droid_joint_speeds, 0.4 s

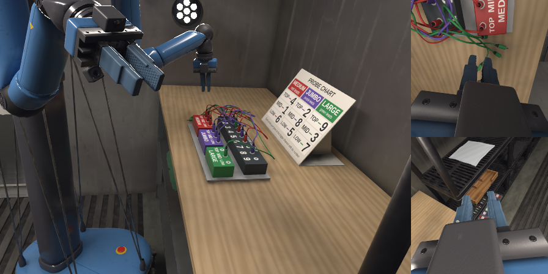R joints 17 0 143 0 -75 0, 523 -353 454, 89 -28 -37, -30 -95 0, 27. L joints 57 -4 118 4 -107 -128, 281 493 174, 12 6 -99, -95 -29 -13, 12. Torso joints 821. Base. Camera 752 -704 581, -32 84 -44, 91 40 10

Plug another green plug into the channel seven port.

[0.00, 0.00, 0.00, 0.00, 0.00, 0.00, 0.71, 0.33, -0.03, -0.17, 0.49, 0.13, 0.83, 0.87, 0.000, 0.000, 0.000, 0.000]
